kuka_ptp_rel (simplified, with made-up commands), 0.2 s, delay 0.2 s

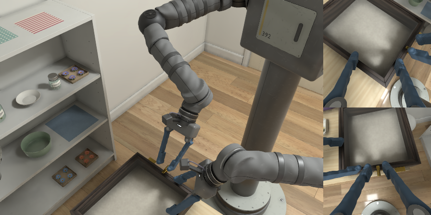R joints 79 22 -103 101 -164 80 61, 597 -8 97, 57 11 -81, 18 -98 0, 28. L joints 49 33 -57 88 -138 71 -30, 641 91 76, 36 -46 -81, -79 -61 0, 96. Camera 988 433 878, -48 -57 -67, -77 64 1

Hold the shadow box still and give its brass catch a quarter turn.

R: PTP_REL {A1 -0.01, A2 -0.28, A3 -0.09, A4 -0.43, A5 0.31, A6 0.12, A7 -0.38}
R: GRIP(0.0)
